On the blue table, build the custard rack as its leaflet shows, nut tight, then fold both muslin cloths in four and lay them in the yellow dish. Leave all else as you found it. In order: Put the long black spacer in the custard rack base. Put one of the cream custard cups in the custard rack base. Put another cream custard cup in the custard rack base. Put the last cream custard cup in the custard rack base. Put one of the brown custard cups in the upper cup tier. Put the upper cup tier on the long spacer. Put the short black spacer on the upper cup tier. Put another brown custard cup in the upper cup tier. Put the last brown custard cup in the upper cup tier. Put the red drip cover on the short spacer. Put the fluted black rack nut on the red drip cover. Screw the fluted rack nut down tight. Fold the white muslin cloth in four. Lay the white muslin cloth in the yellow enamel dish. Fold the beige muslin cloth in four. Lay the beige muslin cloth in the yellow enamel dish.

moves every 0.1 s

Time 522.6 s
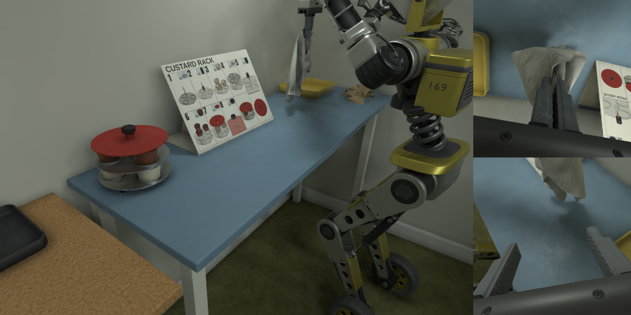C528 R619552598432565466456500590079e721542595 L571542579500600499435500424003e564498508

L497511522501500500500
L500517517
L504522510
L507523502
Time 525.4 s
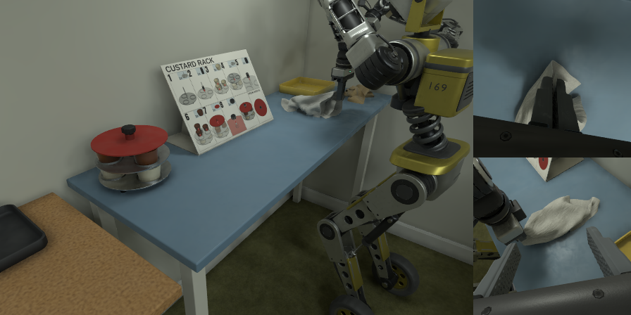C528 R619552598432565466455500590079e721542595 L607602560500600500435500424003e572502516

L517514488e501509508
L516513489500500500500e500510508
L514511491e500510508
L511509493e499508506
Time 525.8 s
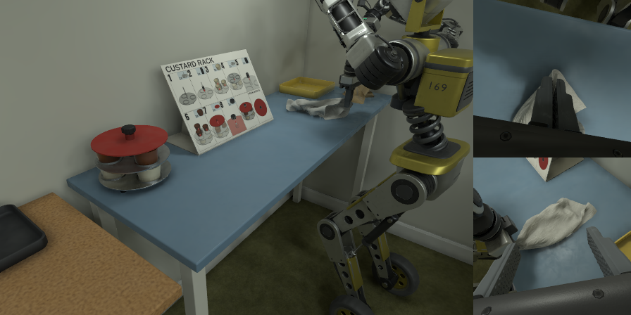C528 R620552598432565466455500590079e721542595 L614607556500600500435500424003e572506520

L507506495e499506504
L503503497
hold
hold
hold
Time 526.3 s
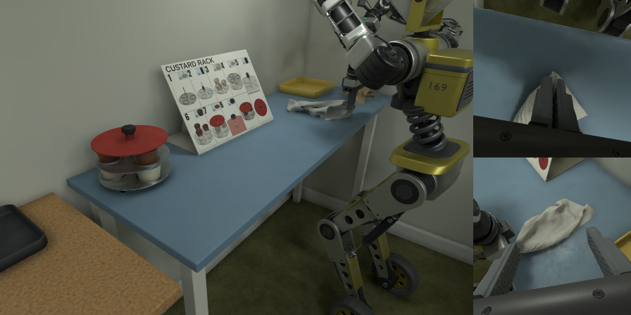C528 R619552598432565466456500590079e721542595 L616609554500600500435500424003e572508521

L500500501500500500528
hold
hold
hold
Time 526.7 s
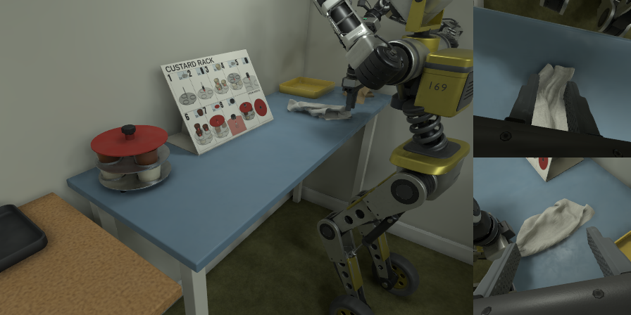C528 R620552598432565466456500590079e721542595 L616609554500600500435500424031e572508521

hold
hold
R493504501501501497500 L499490499500501500505
R485508501502502493495 L497480498500502500515
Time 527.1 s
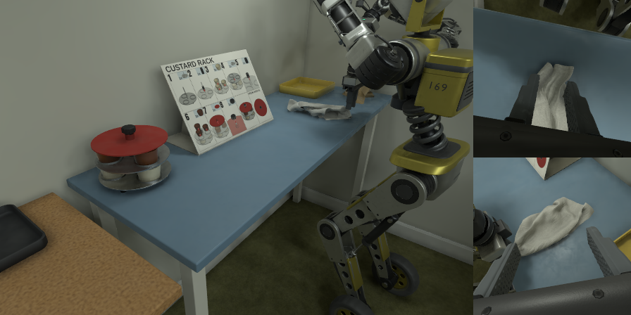C528 R617553598433567467456501590076e720541596 L616606554500600500434500425044e572507520

R477510501504503490500 L495471498500502500500
R473512502504504488496 L494467497500504500505
R472513503504505487500 L489469495500507500500
R472513503505505487496 L484475492499509500500
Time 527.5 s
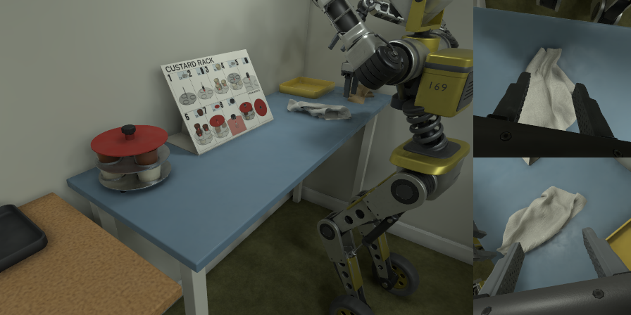C528 R606558599445580475462503593066e706536603 L612593552500600500428500431051e566501513

R472513503505504488500e461483509 L480481491499513500500
R472513502505504488496e460482506 L478486490500515500500
R473514502505504487500 L477489489500516500500
R474515502504504487500 L476490489500516500500
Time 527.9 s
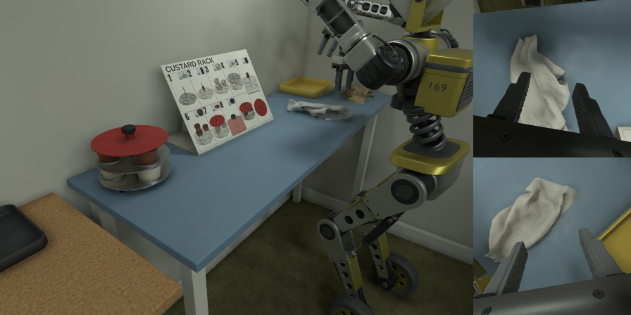C528 R593564601461591484468503595062e688529606 L602587548500600500414500449051e555500504

R474516501504505489500 L475491489500516500500
R476518500504505489496 L475490489500516500503
R477520499504505490500 L475490489500516500500
R478522499503505491500 L475490489500517500500
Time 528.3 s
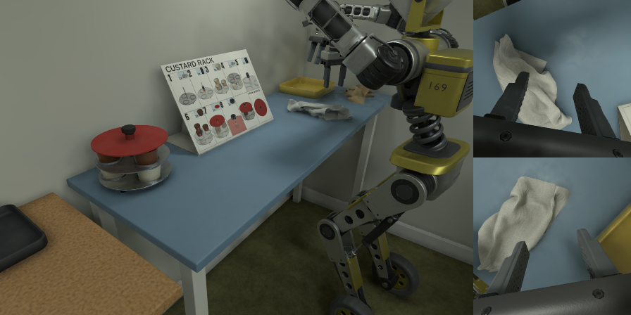C528 R583573601476597491476503597058e670526605 L591582543500600500404500472054e545502495

R479523498503505491500 L476490488499517500500
R479522498503505491500 L476490488499516501500
R479523498503504491500 L475490489500516501500
R480523498503504492497 L475490489500516500500
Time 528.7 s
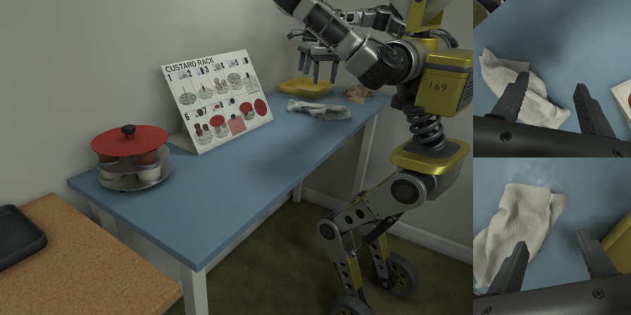C528 R573583600490599496483502599055e653527602 L580578538500600500400500497054e537506484

R482520498503504492500 L478491490500514500500
R484517498502504493500 L481492492500512500500
R488513498502503495500 L486494494500510500500
R492509499501502497500 L490496496500507500500e498500491
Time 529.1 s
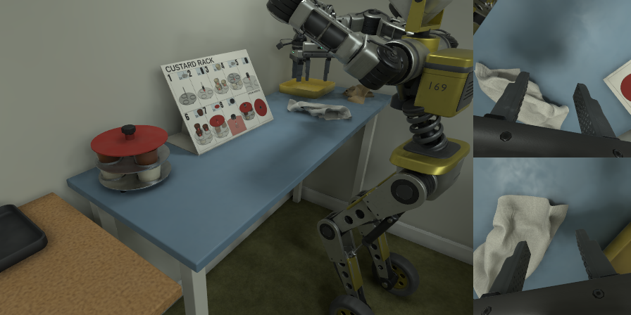C528 R567590599499600500489500599055e640531596 L572574535501600500401500514054e532509476

R496504500 L495498497e500498495
hold
hold
hold
R499506501501503500497
